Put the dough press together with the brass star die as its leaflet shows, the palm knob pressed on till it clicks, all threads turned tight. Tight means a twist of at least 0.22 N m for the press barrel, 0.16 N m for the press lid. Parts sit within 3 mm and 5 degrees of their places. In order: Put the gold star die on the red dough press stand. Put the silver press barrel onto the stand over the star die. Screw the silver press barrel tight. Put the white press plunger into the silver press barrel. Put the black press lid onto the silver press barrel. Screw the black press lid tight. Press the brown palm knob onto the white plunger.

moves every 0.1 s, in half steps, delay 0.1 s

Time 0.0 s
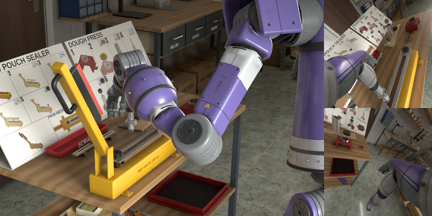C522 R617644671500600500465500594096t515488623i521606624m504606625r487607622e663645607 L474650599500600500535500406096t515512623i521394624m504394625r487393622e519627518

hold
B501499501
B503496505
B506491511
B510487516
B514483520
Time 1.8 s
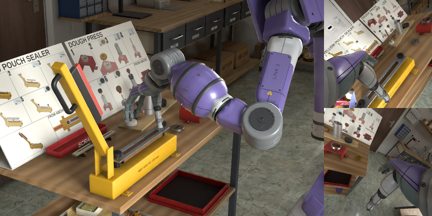C522 R600644716500600500435500576096t515488623i521606624m504606625r487607622e665645672 L490650600500600500565500424096t515512623i521394624m504394625r487393622e560627540

B527467541
B526468540
B523471536
B522473533
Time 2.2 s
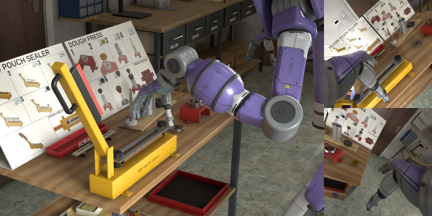C522 R590644732500600500426500567096t515488623i521606624m504606625r487607622e660645696 L496650603500600500574500433096t515512623i521394624m504394625r487393622e573627551

B519477529
B516479526
B513483521
B510487515
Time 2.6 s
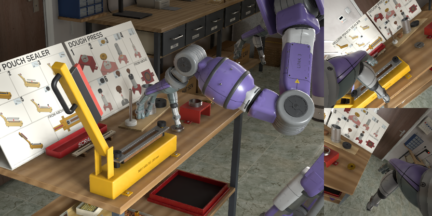C522 R582644742500600500420500560096t515488623i521606624m504606625r487607622e655645712 L500650604500600500580500440096t515512623i521394624m504394625r487393622e581627560

B506492510
B503496505
hold
hold
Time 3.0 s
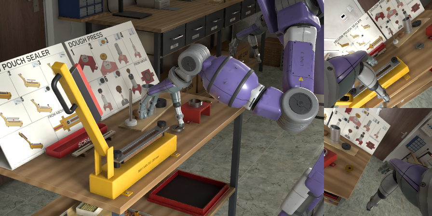C522 R579644745500600500418500557096t515488623i521606624m504606625r487607622e653645718 L501650605500600500582500442096t515512623i521394624m504394625r487393622e584627564

hold
hold
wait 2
Li501500500r500511501
Li502500500m501500500r500542494
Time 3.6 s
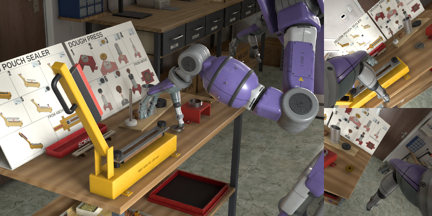C522 R579644745500600500418500557096t515488623i521606624m504606625r487607622e653645718 L501650605500600500582500442096t515512623i521394624m504394625r487393622e584627564

Li502500500m502500500r502563467
Lr503549448
Lr502522457
Lr501503478
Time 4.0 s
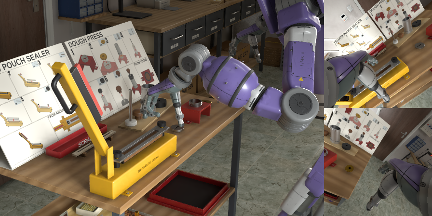C522 R579644745500600500418500557096t515488623i521606624m504606625r487607622e653645718 L501650605500600500582500442096t515512623i523395624m506394625r489457589e584627564

Lr500500492
hold
L503500505
L506502517
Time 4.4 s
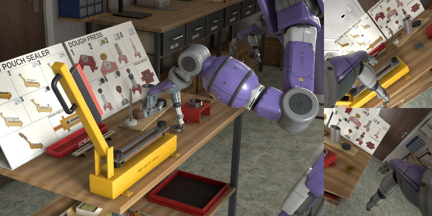C522 R579644745500600500418500557096t515488623i521606624m504606625r487607622e653645718 L501650605500600500582500442096t515512623i523394624m506394625r490460566e584627564

L511504533
L516506550
L522508567
L526510581
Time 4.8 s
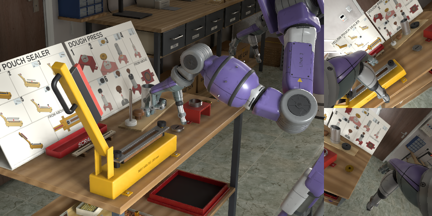C522 R579644745500600500418500557096t515488623i521606624m504606625r487607622e653645718 L504651612500600500582500442096t515512623i523394624m506394625r490460566e584629565

L530510594
L531512600i500501501e483530545
L533514606t500498501m500502500e481536555
L534514608t500499500i500503501m500501500e482536561
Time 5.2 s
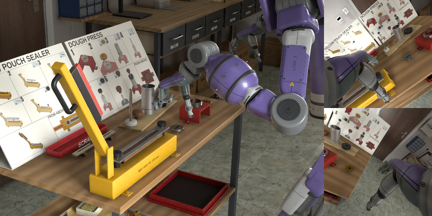C522 R579644745500600500418500557096t515488623i521606624m504606625r487607622e653645718 L510653631500600499582500443096t515512623i523394624m506394625r490460566e581634573

L535514605t500496501i501505500m500505500
L535514605t500494501i501504500m500506500
L535516605t500492501i500507499m500510500
L533516606t500493500i500504498m500505500
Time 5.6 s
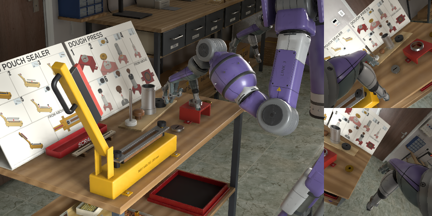C522 R579644745500600500418500557096t515488623i521606624m504606625r487607622e653645718 L518656654500600499582500443092t515508624i524404627m506399625r490460566e578641587

L533516606t500491500i500504498m500508500
L533518606t500489500i500506499
L534518603t500489500i500505500m500510500e491510572
L534518603t500495500i500505500m500505500e477502561
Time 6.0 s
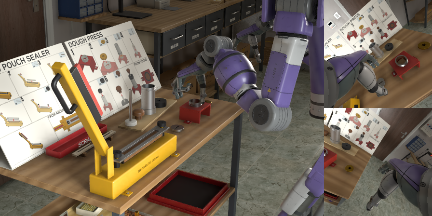C522 R579644745500600500418500557096t515488623i521606624m504606625r487607622e653645718 L525660678500600499582500443072t515496624i523410625m506408625r490460566e577646605

L535520605t500497500i500505500m500505500e462494557
L534522603t500496500i500503500e453488555
L533526601t501481498i500509500m500509499r500499498e450484558
L533528601t500495500i500503500m500503500r500499500e450480565
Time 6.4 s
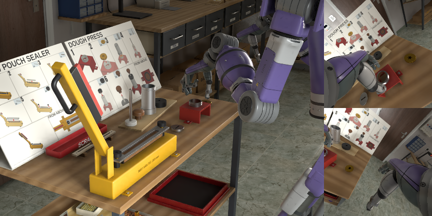C522 R579644745500600500418500557096t515488623i521606624m504606625r487607622e653645718 L533665700500600499582500442059t515490624i523416625m506415625r490460566e569645619

L531530596t499505500i500499500m501500500e459476565
L526530585r500500501e485482564
L522530571m500498500e508490556
L520532557t500502500
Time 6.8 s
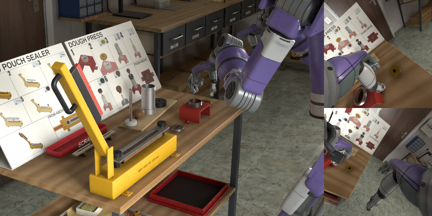C522 R579644745500600500418500557096t515488623i521606624m504606625r487607622e653645718 L539671721499600499582500443054t515487624i523418625m507418625r490459566e562641634

L513530538
L507526519
L503518507
L501510502
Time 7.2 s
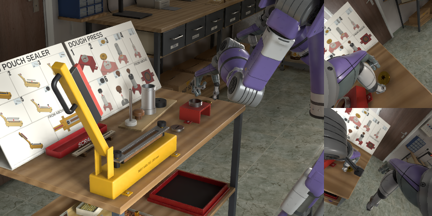C522 R579644745500600500418500557096t515488623i521606624m504606625r487607622e653645718 L542677730500600499582500442057t515489624i523417625m506417625r490459566e565640641

L499506498
hold
hold
L500502500
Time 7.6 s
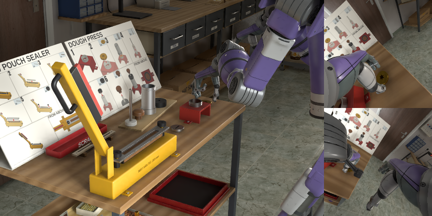C522 R579644745500600500418500557096t515488623i521606624m504606625r487607622e653645718 L543679730500600500582500442057t515489624i523417625m506417625r490459566e565640641

L500510500
L500518500
L500522500
L500520500t500497500i500503500m500503500
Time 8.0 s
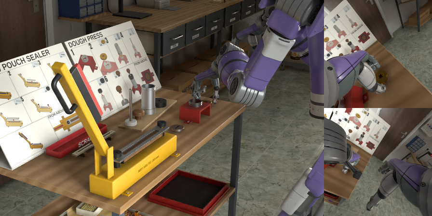C522 R579644745500600500418500557096t515488623i521606624m504606625r487607622e653645718 L542681730500600500582500442057t515489624i523417625m506417625r490459566e566641640

L500514500502500499500t500491500i500508500m500508500
L500510500t500488500i500512500m500512500
L500506500t500499500i500501500m500501500
Lt501488498i500505499m500504499r500500499
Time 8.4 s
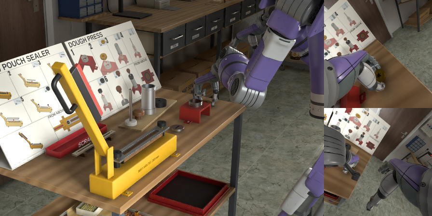C522 R579644745500600500418500557096t515488623i521606624m504606625r487607622e653645718 L543684730500600501582500442042t514482625i524426626m506426625r490459566e566641640

Lt503472492i499512497m500511496r500500497
Lt505458484i498521494m500519493
Lt504461485m499519493r500500497
L500500500t504460485i497523494m499521493r500500497
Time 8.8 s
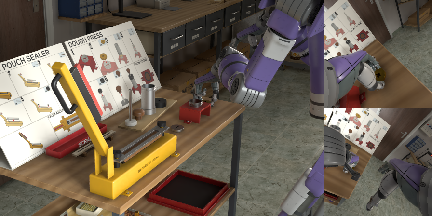C522 R579644745500600500418500557096t515488623i521606624m504606625r487607622e653645718 L543684730500600501582500442037t515478623i524426625m506426624r490459563e566641640

L500494500
L500484500r500500497
L499472498500502500500
L495462489500506500500t504460484i498521494m500519493r500499497
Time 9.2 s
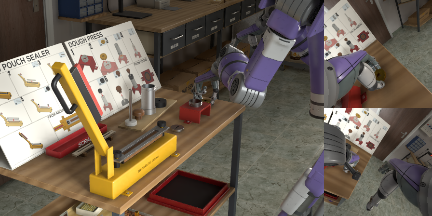C522 R579644745500600500418500557096t515488623i521606624m504606625r487607622e653645718 L543682730500600501582500442037t515479624i523427625m505427625r490459560e566641640

L491452480500512500500t503461486
L488448468500522500500t503462486i498520495m501518494r500499498e461494463
L485452458498532501500
L481458449498540501500t503463487r500499499
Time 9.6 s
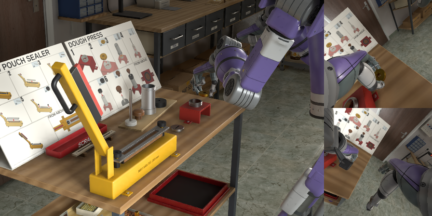C522 R579644745500600500418500557096t515488623i521606624m504606625r487607622e653645718 L540672725500600501574500432037t515479624i523426625m506426625r490458557e561640635

L479464444499544498500t503464487i498519495m499517494
L477472440499544498500t503465487m499517494r500499499
L477476440500544500500t503465488
L477482440500540500500
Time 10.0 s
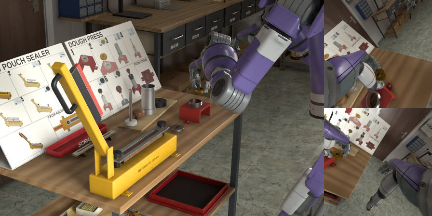C522 R579644745500600500418500557096t515488623i521606624m504606625r487607622e653645718 L536665713500600500549500413037t514479624i523426625m505426625r490457556e550637621

L477490440499534498500
L479502446499524498500
L484510457500516500500
L490514474
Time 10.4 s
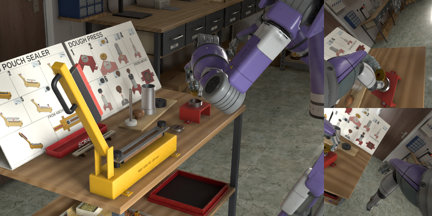C522 R579644745500600500418500557096t515488623i521606624m504606625r487607622e653645718 L531664701500600500528500404037t514479624i523427625m505426625r490457556e543631606

L494518487499502498500
L498514496
L499506498
L500502500
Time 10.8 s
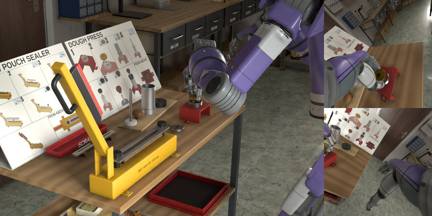C522 R579644745500600500418500557096t515488623i521606624m504606625r487607622e653645718 L530666698500600500526500403037t514479624i523427625m505426625r490457556e543630601

hold
L500500500
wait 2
L500502500502500499500
L499504498504500498500
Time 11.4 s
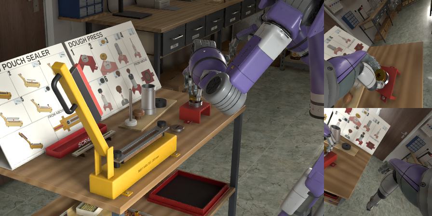C522 R579644745500600500418500557096t515488623i521606624m504606625r487607622e653645718 L530667698500600500526500403037t514479624i523427625m505426625r490457556e543630601

L499506498
L500510500502500499500
L502510499
L502508499
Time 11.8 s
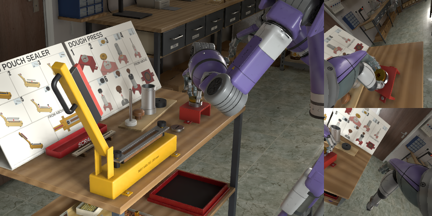C522 R579644745500600500418500557096t515488623i521606624m504606625r487607622e653645718 L530669698501600501526501403037t514479624i523427625m505426625r490457556e544630600

L500504500
L500504500
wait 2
L500502500t501481496i499510499m500509498
L500500500t500501500i500501500m500501500
L500496500i500499500m500499500
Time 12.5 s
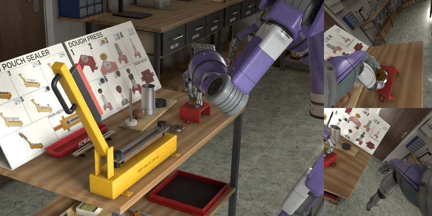C522 R579644745500600500418500557096t515488623i521606624m504606625r487607622e653645718 L531669698501600502526501403038t514480624i523426626m505426625r490457556e545631600

L500488500t500501500i500498500m500498500
L496474500t500501500i500498500m500498500
L487462501500498500500t500502500i500498500m500498500
L469454505500494500500t500509500i500492500m500492500r500502504
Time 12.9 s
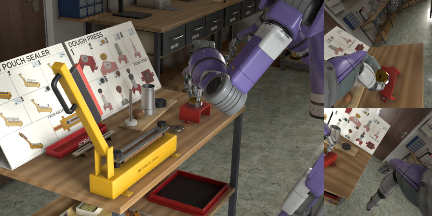C522 R579644745500600500418500557096t515488623i521606624m504606625r487607622e653645718 L530665698501600502526501403043t514482624i524424625m505424625r490457556e544630600

L451450509500488500500t501504500i500496500m501496500r500501505
L433452513498482501500t501506500i500494500m501494500r500501506
L419458515498476501500t500502500i500498500m501498500r500501506
L411468517498474501500t500504500i500497500m500497500
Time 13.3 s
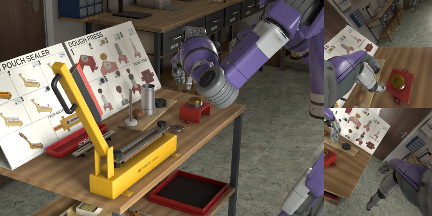C522 R579644745500600500418500557096t515488623i521606624m504606625r487607622e653645718 L518655700501600501536501407057t515489624i524417626m506417625r490459562e538627605

L408476516498474501500t500502500r500501503
L412484514499476503500
L418492513499480503500r500500501
L433504511501488502500
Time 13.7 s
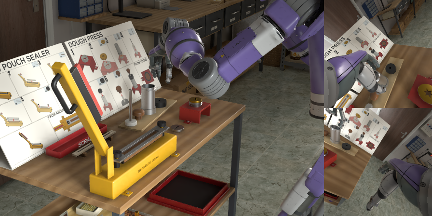C522 R579644745500600500418500557096t515488623i521606624m504606625r487607622e653645718 L499651704500600500553500415061t515491624i524415626m506415625r490460565e533623613

L447512509501492502500
L468518506
L484518503
L496514500
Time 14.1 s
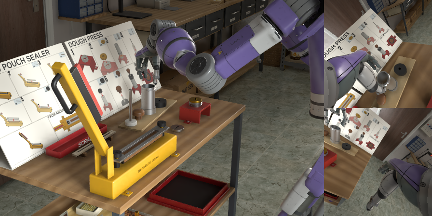C522 R579644745500600500418500557096t515488623i521606624m504606625r487607622e653645718 L489653705500600500557500418061t515491624i524415626m506415625r490460566e532621618

L500508500
L500504500
hold
hold
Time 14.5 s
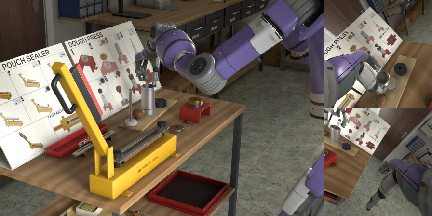C522 R579644745500600500418500557096t515488623i521606624m504606625r487607622e653645718 L488655705500600500557500418061t515491624i524415626m506415625r490460566e532621618

hold
L502510499499498498500
L502522499
L500530500
L500530500
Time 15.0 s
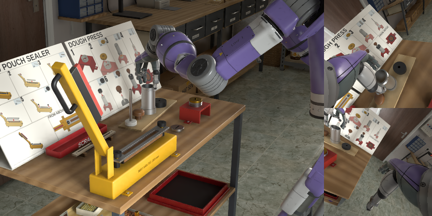C522 R579644745500600500418500557096t515488623i521606624m504606625r487607622e653645718 L488658705500600500558499418061t515491624i524415626m506415625r490460566e533622619

L500528500
L500522500t500497500i500502500m500503500
L500516500t500491500i500508500m500508500
L500510500t500488500i500511500m500512500
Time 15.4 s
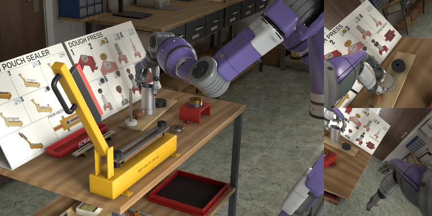C522 R579644745500600500418500557096t515488623i521606624m504606625r487607622e653645718 L488664705500600500558499418058t515490624i524417626m506417625r490460566e534624619

Lt500498500i500504500m500504500
Lt501491499i500503499m500503499r500500499
Lt502475494i499510498m500510497r500500497
Lt504460487i498519496m500518494
Lt504461486i498520496m499520494r500500497e493492494
